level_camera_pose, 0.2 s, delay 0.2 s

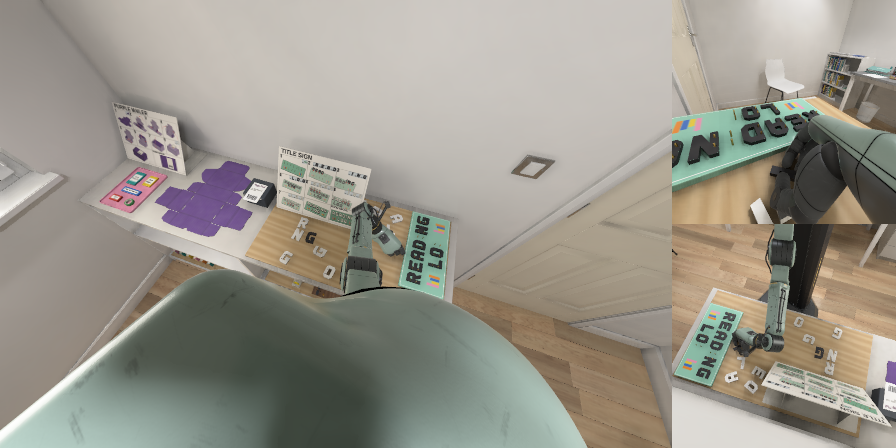R 278 923 456, 44 87 23, 46 0 -89, 2, tips 23 41 129, 24 71 131, 8 53 90, -13 48 79. Base. Head 41 58. Camera 937, 0 85 52, 100 0 0
R570731364544587523546500411002t500500500i500500500m500500500r500500500 B500500500 E500500

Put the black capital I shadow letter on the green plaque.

R570725364544587523546500411000t500501499i500496499m500499500
